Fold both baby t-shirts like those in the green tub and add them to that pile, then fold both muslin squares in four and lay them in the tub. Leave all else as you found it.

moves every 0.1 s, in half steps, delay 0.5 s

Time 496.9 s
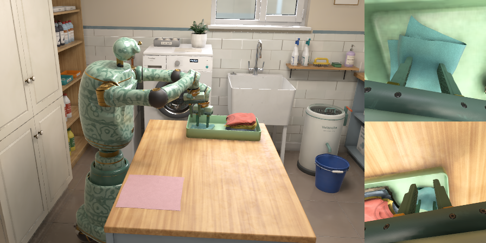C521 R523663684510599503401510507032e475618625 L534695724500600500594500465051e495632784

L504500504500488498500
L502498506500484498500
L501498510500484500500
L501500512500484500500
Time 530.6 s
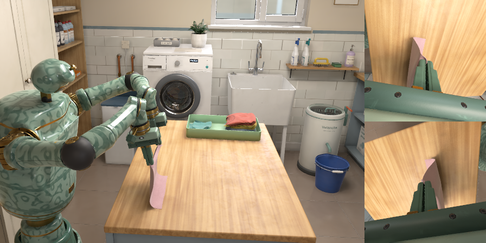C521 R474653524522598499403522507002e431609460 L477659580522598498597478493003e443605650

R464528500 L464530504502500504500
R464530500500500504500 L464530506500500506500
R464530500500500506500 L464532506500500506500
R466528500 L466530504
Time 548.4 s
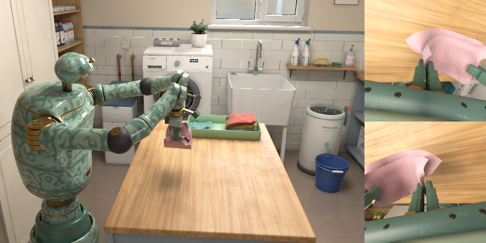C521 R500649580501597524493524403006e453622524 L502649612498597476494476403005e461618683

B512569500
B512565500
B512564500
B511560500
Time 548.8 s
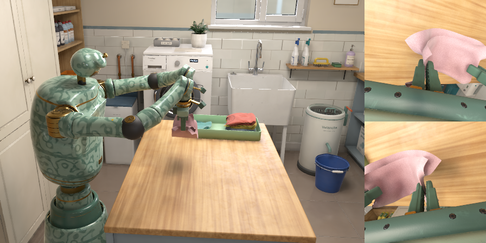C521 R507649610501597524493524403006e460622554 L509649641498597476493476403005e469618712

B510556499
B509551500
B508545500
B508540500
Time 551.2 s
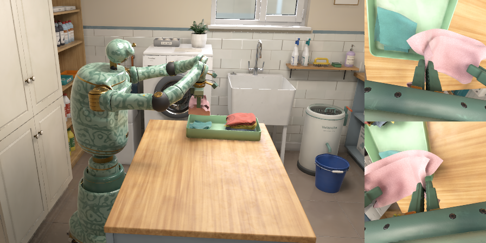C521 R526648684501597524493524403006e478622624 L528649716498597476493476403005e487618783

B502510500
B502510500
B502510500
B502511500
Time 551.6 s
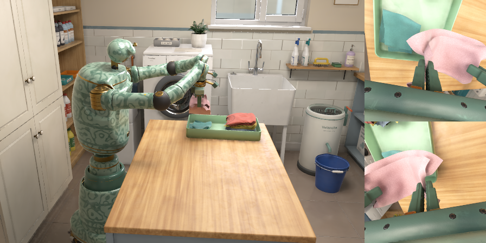C521 R527649687501597524493524403006e479622628 L529649719498597476493476403005e488618787

B502510500
B502510500
B502510500
B502510499
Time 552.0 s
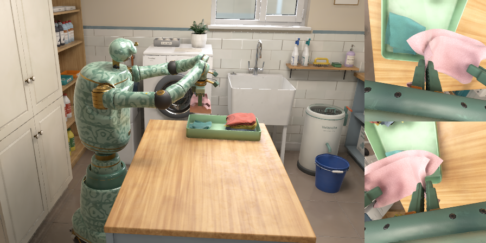C521 R528649692501597524493524403006e480622633 L530649723498597476493476403005e489618791

B502509500
B501509500
B501508500
B502508500
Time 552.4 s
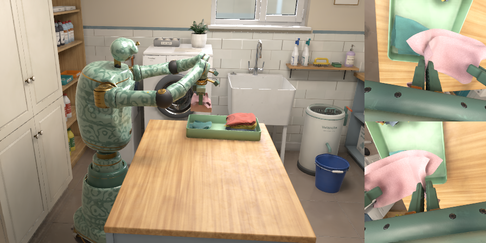C521 R530649696501597524493524403006e481622637 L532649728498597476493476403005e490618796

B501507500
B501506500
B501506500
B501505500
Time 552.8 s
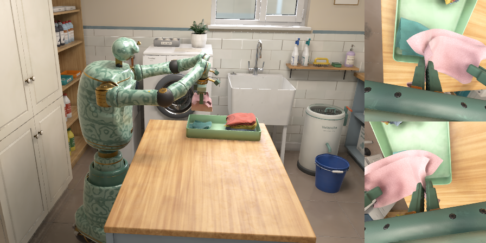C521 R531649700501597524493524403006e482622641 L533649732498597476493476403005e491618800

B501504500
B501503500
hold
B500501500
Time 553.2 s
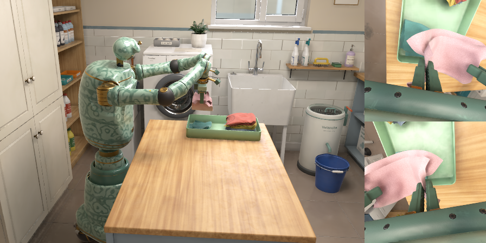C521 R531649703501597524493524403006e483622644 L533649735498597476493476403005e492618802

hold
hold
hold
hold
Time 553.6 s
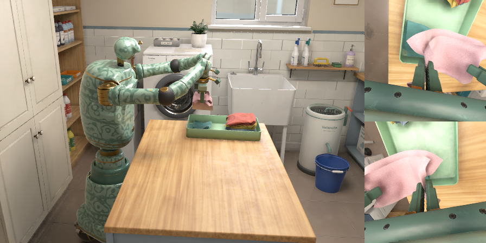C521 R532649705501597524493524403006e483622645 L534649736498597476493476403005e493618804

hold
hold
hold
hold
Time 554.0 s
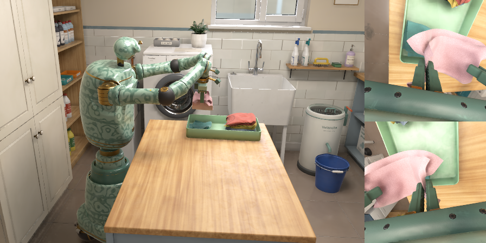C521 R532649705501597524493524403006e483622645 L534649736498597476493476403005e492618804

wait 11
R498508504 L498500504
R499518508 L499502508
R499528514502500500500 L501504512
R501534516 L501504514
R501538518 L499506516
R499538518 L499508516
R499540516502500498500 L501508514
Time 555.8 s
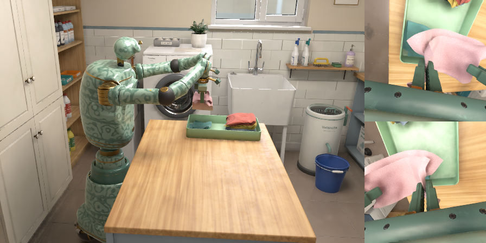C521 R532650706501597524493524403006e483624646 L534649737498597476493476403005e492618805

R501540516 L501508510
R501540514502500500500 L499510510
R499540516502500500500 L499512510
R499542518 L501514510
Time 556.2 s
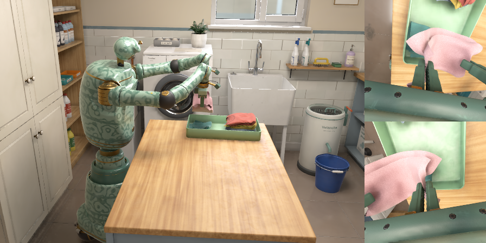C521 R532658709501597524493524403006e484630648 L534651740498597476493476403005e492620808

R501544516 L501514508502502500500
R501548516502500500500 L499514508
R499548516 L499516508
R499546518 L501518508
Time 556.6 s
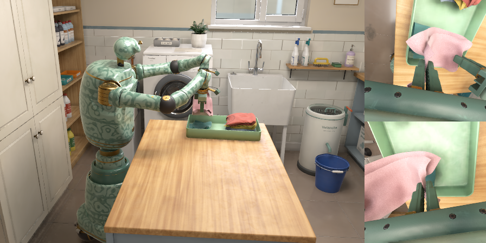C521 R533669713502597526493526404006e484636649 L534654743498597476493476403005e491621810

R499542516 L501520508
R499538510502500498500 L498522504502500500500
R501532508 L498524500
R500522504 L500528498
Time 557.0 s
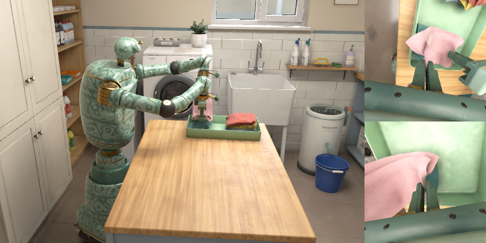C521 R533678716501596527493527404006e483643652 L534657745498597477492477403005e491624811

R498516502 L498532496502500500500
R498508500 L498530494
R500502498 L497522492502498498500
L498514496
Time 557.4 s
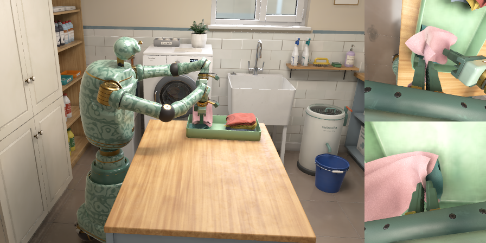C521 R533688719502596527493527404006e482649654 L535662746498597478492477403005e491627812

R498500500
L500498500
hold
hold
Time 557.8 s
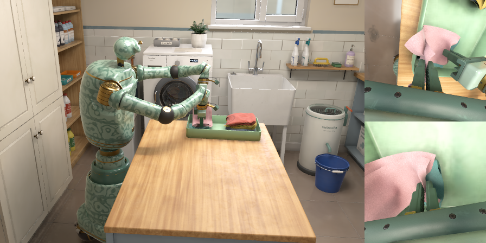C521 R533691720502596527493527404006e482650654 L534669745498598479493479403005e491631811

hold
hold
hold
R500496494500500500516
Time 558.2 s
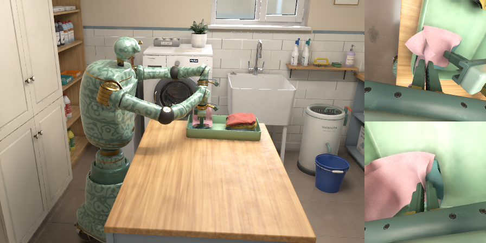C521 R533691720502596527493527404006e482650654 L534670745499598479493479402005e491631811

R497494490
R497496492
hold
hold
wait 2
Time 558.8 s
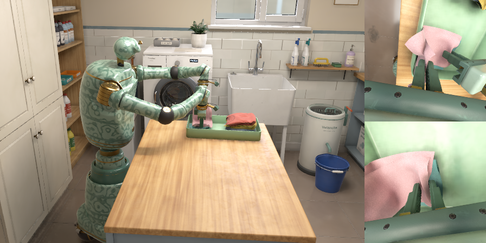C521 R533690719502596527493527404022e482650653 L535670745499598479493479402005e491631811

R497488490500500500522
R497474480
R496456474
R496442474498500500500
R496440474
R496444472496500502500
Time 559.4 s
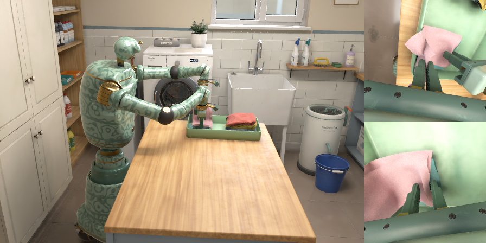C521 R533690718502596527493527404022e482650652 L535670745499598479493479402005e491631811

R493448462496500502500
R491454455496500500500
R488458445496500500500
R486464439496500500500
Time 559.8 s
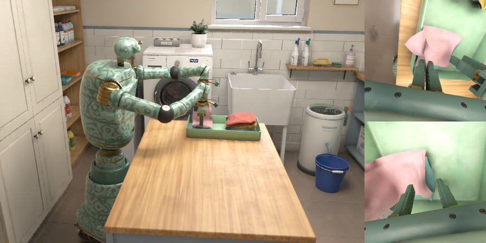C521 R532680712502596527493527404044e482643647 L535670745499598479493479402005e491631811

R486470437496500500500
R485478435496500502500
R487486435494500502500
R488492437
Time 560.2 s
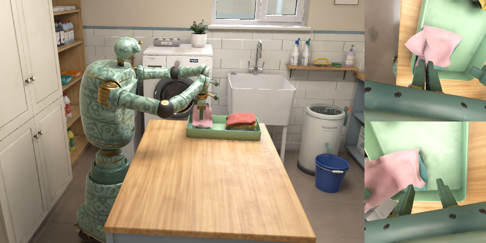C521 R531668702502597524493524403044e481636640 L535670745499598479493479402005e491631811

R488494437496500500500
R486496437494500500500
R485496435
R485496433496500502500
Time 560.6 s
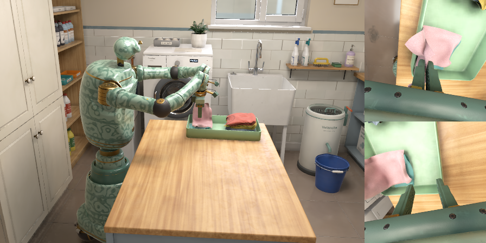C521 R528663689502598521493521403044e477632630 L534670745499598479493479402005e491631811

R487498433494500502500
R487498435
R488498447496500500500
R491498461
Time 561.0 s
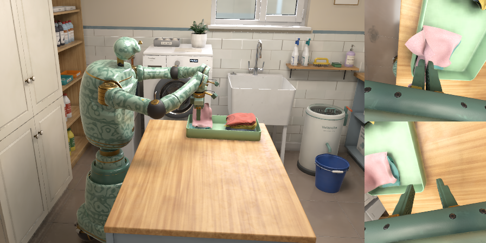C521 R525662675502598518493518402044e471631620 L535670745499598479493479402005e491631811

R495498480
R498500494
hold
hold
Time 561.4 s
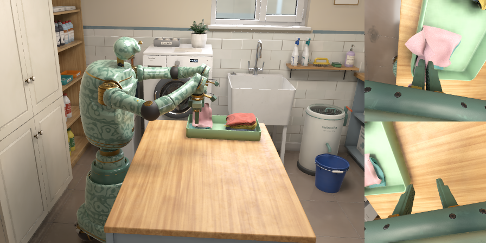C521 R522662661501599515492515401044e465631613 L535670745499598479493479402005e491631811

L498502494504500500500
L497504486510500499500
L498508478516500499500
L498512474520500499500
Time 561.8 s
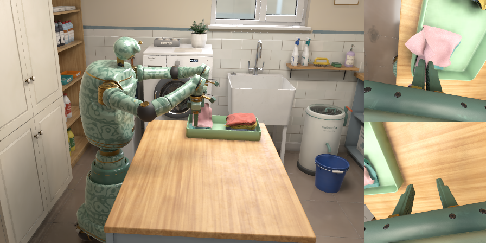C521 R522662657501599514493514401044e464631612 L535670745499598479493479402005e491631811

L498514472522500498500
L496512472520500499500
L496514474520500497500
L498516474520500497500
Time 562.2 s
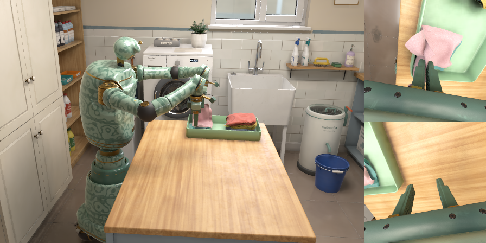C521 R522662657501599514492514401044e464631612 L534671742499599486493486401005e493629806

L498518474518500499500
L496518474518500499500
L496518476518500497500
L496518476518500497500
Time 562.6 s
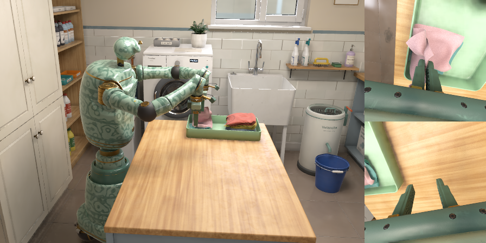C521 R522662657501599514492514401044e464631612 L534674736500600502493502400005e494627795

L498518476516500499500
L498518476516500499500
L496518474514500499500
L496518476514502497500
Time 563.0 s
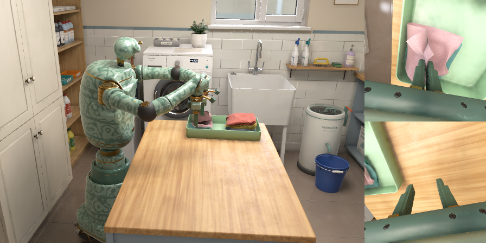C521 R522662657501599514492514401044e464631612 L534679730501599516493516402005e495626782

L497516482512500497500
L497510488508500499500
L500504494
hold
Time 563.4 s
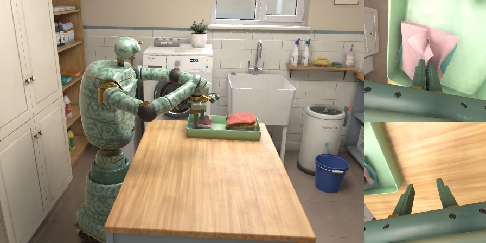C521 R522662657501599514492514401044e464631612 L534683725501596528493528404005e493627769

L498498500
hold
L498498500502500500539
L500498494
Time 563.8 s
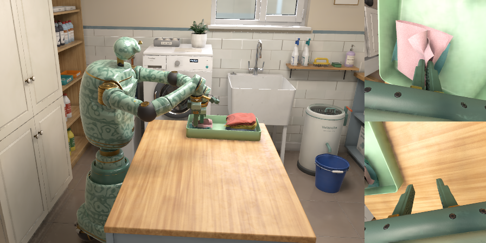C521 R522662657501599514492514401044e464631612 L533685722502594534493534406005e491629762

L499496488
L497496484
L497496484
L497494486
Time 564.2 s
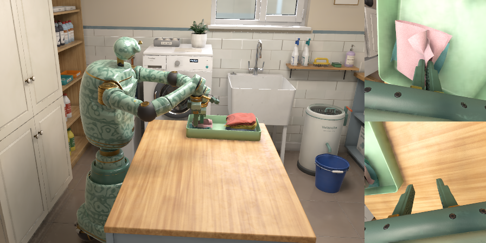C521 R522662657501599514492514401044e464631612 L533685722502594534493534406005e490629762

L497494488
L497496492
hold
hold
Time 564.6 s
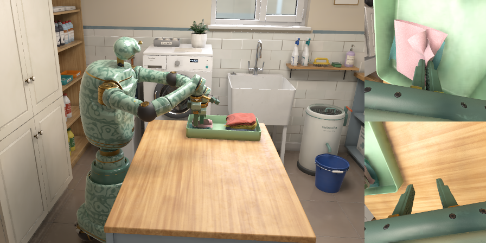C521 R522662657501599514492514401044e464631612 L533685718502594534493534406026e489629758

hold
hold
L499494490496500500500
L497486480492500501500
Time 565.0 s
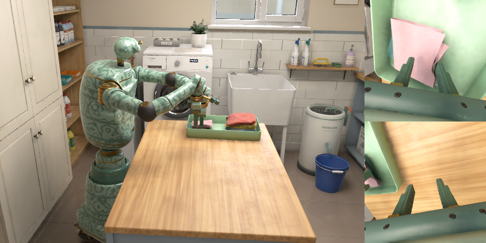C521 R522662657501599514492514401044e464631612 L533684717502594534493534406044e488629755

L495470484488500501500
L494456494486500501500
L490452503484500501500
L488450503484500501500
L486454507486500501500
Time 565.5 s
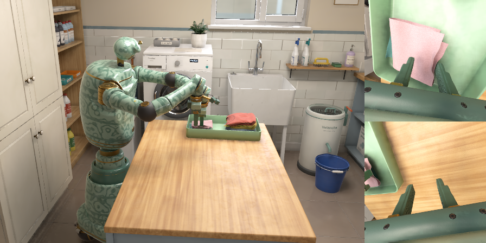C521 R522662657501599514492514401044e464631612 L533683715502595532493532405044e487628754

L485458513488500501500
L483462521488500503500
L480464527490500503500
L478466536490500503500e507476566
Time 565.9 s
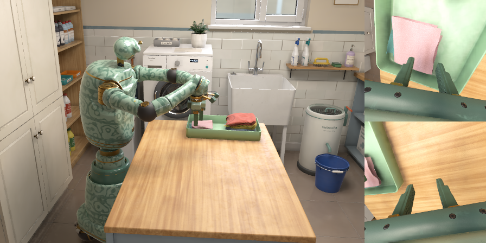C521 R522662657501599514492514401044e464631612 L531673714502598521492521402044e491623763

L477468542488500501500
L475472548488500501500
L473476550490500503500
L477482544492500503500
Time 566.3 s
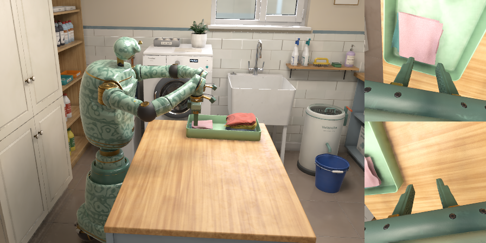C521 R522662657501599514492514401044e464631612 L528665718501599512492512401044e493618775

L482488531494500502500
L489494517
L496498506
hold
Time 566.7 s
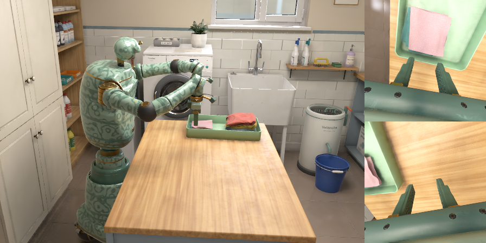C521 R522662657501599514493514401044e464631612 L522658728501600503492503400044e494615792

hold
hold
hold
R488496503498500500540 L491498511500500500540
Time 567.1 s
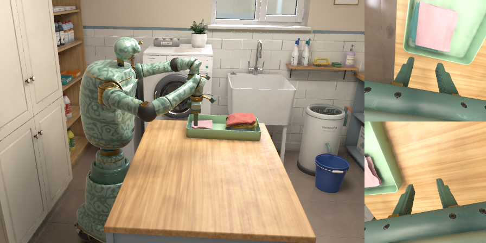C521 R522662657501599514492514401044e464631612 L520657732500600500492500400044e493614798

R474492506496500500540 L480496525500500500540
R461488511494500500540 L467494540500500500540
R451486513494500500530 L457492549500500500527
R449486512492500501500 L456492553
R447486512492500503500 L456492555
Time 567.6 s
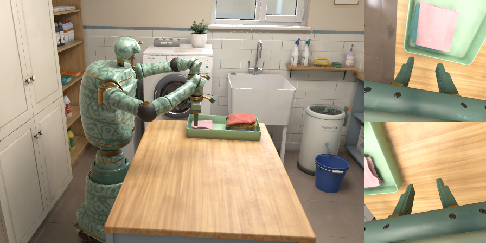C521 R521662657501599514492514401050e464630612 L519657733500600500492500400053e493614799

R447486514494500502500 L456494555
R447486514494500500500 L458492553
R447486514492498501500 L456492553
R449486512492498503500 L456492553
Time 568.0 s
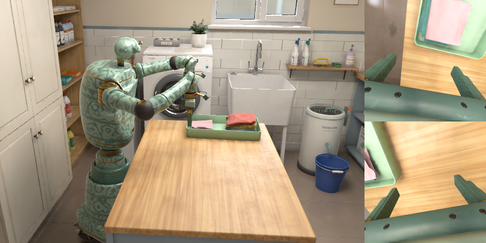C521 R511659660501600509492509401110e460627608 L511656743501600500492500400110e490613811

R459488511494500502500 L465494543
R470492508 L476496530
R484496503498500502500 L487498515
hold
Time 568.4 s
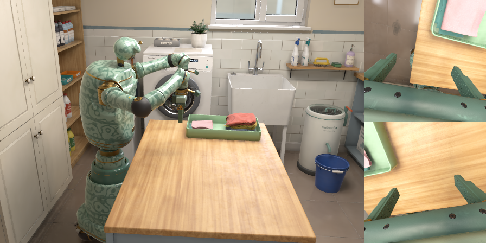C521 R500656662501600503493503400110e457622606 L502654755500600500492500400110e484611824

hold
hold
hold
hold
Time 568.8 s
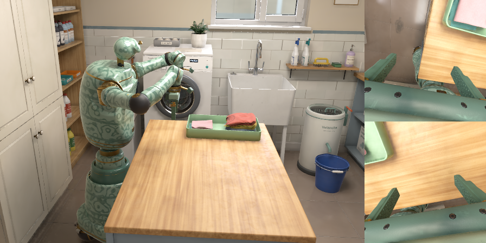C521 R493654664500600500493500400110e456619606 L496653762500600500492500400110e480611831

hold
hold
hold
hold
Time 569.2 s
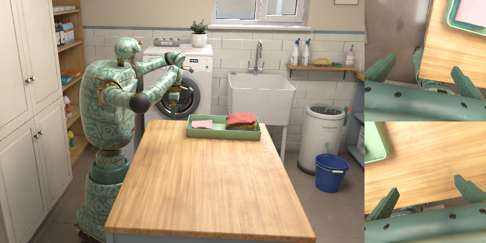C521 R493654664500600500493500400110e456619606 L496653762500600500492500400110e480611831

hold
hold
hold
hold
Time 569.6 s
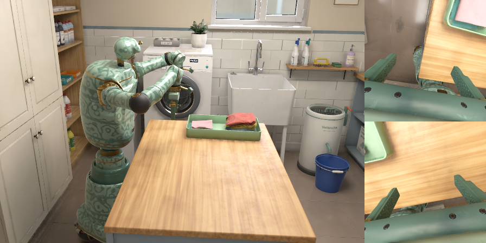C521 R493654664500600500493500400110e456619606 L496653762500600500492500400110e480611831

hold
